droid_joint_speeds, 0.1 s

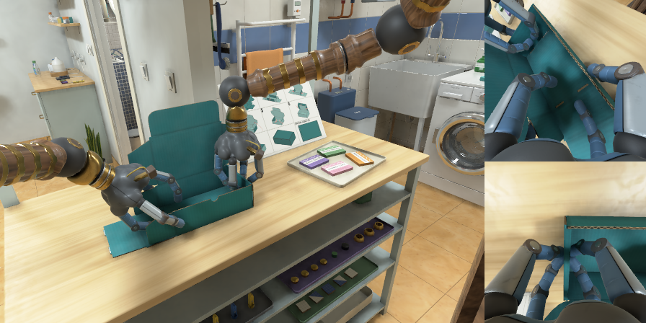R joints 38 51 -105 85 51 -75 15, 614 -107 895, 0 0 -100, 74 67 0, 11, tips 0 -14 173, 19 1 171, 2 17 172, -12 -2 172. L joints 56 47 -106 75 96 -53 7, 619 117 907, -2 -68 -73, -100 4 0, 145, tips 0 70 179, 35 0 179, 2 -95 181, -43 -1 179. Torso joints 625. Base. Camera -68 329 1377, 75 -49 -44, -57 -82 -4

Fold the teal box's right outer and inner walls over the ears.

[-0.03, -0.02, 0.01, -0.07, -0.01, 0.04, -0.03, 1.00, 0.000, 0.000, 0.000, -0.007, 0.021, 0.001, 0.020, -0.002, -0.003, 0.001, -0.013, -0.001, -0.01, 0.00, 0.01, -0.01, 0.01, 0.00, 0.00, 0.33, 0.000, 0.000, 0.000, 0.000, 0.000, 0.000, 0.000, 0.000, 0.000, 0.000, 0.000, 0.000, -0.001, 0.000, 0.000, 0.00]
